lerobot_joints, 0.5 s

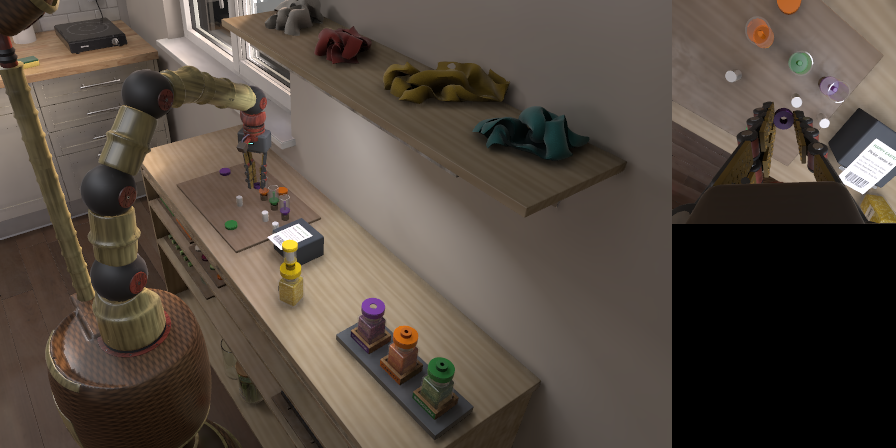R joints -25 8 26 84 1 61 -11, 557 246 154, 0 1 -100, 58 -81 -1, 23. Torso joints 130. Base. Camera -174 -1080 1112, 50 63 -60, 79 -61 2
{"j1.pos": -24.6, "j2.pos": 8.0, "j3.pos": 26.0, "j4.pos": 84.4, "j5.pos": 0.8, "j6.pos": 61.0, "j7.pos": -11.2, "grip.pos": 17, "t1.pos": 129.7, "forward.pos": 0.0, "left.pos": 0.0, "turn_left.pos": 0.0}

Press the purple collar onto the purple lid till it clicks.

{"j1.pos": -12.2, "j2.pos": 0.6, "j3.pos": 27.4, "j4.pos": 91.8, "j5.pos": 0.4, "j6.pos": 60.0, "j7.pos": -14.7, "grip.pos": 9, "t1.pos": 129.7, "forward.pos": 0.1, "left.pos": -0.1, "turn_left.pos": 0.0}
